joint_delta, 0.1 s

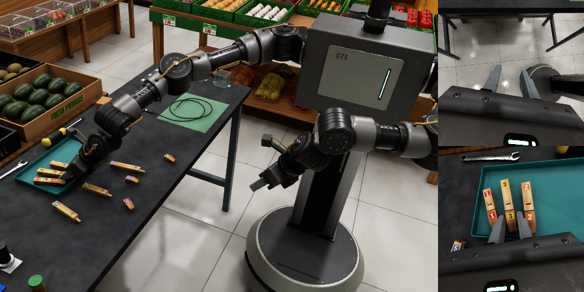R joints 80 45 -110 34 -53 -22 -21, 611 -751 21, 17 -66 -73, -97 -24 0, 25. L joints 88 -4 -85 71 -64 15 -120, 505 -163 150, -18 -54 -82, -95 31 0, 40. Torso joints 697. Camera 1297 1 843, -76 -28 -59, -39 92 7

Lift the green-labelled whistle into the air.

R529517502537474483505500 L500501500502500499501500
